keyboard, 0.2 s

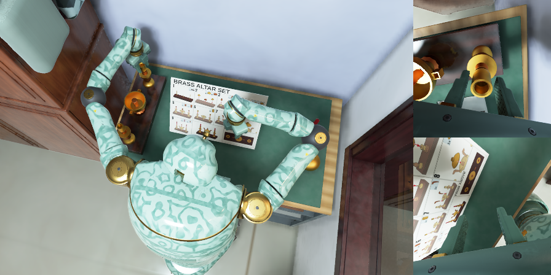R 84 1178 466, 1 100 0, 43 0 -91, 47. L -324 1246 814, 0 100 -1, 61 0 80, 40. Base. Camera 1444, -2 94 35, 100 2 0

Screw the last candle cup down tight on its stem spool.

L> q23
